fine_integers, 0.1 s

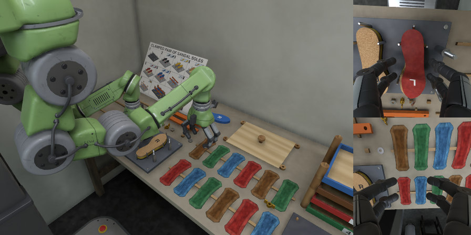R 468 -264 125, 1 0 -100, -1 -100 0, 57, tips 18 -36 138, 18 37 137, -18 37 137, -18 -37 137. L 389 17 50, 0 0 -100, -2 100 0, 66, tips 19 41 147, 18 -41 147, -18 -41 147, -18 41 147. Base. Camera -74 -647 709, 59 55 -59, 67 -74 -1
46805,-26422,12527,31406,-155,83,5732,1830,-3644,13780,1842,3687,13732,-1842,3694,13708,-1842,-3680,13691,38876,1735,4963,-343,31392,-8,6600,1863,4118,14667,1842,-4081,14682,-1842,-4113,14663,-1842,4121,14674,0,0,0

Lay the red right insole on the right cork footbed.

46803,-26424,12524,31399,-154,81,5666,1830,-3644,13788,1842,3726,13748,-1842,3701,13700,-1842,-3710,13716,39471,1595,5106,-327,31407,12,6633,1862,4157,14642,1842,-4105,14683,-1842,-4123,14656,-1842,4143,14682,4,-13,2
